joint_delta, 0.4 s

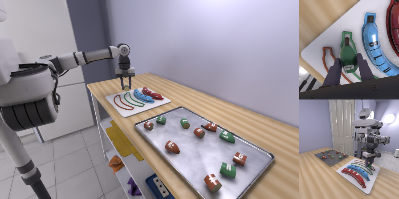R joints -86 96 82 97 83 98 102, 653 318 68, 0 0 -100, 92 -40 0, 33. Torso joints 569. Base. Camera 326 -458 379, 49 76 -43, 84 -55 -2

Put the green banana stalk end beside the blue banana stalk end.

R498487515507515486498498 B500500500
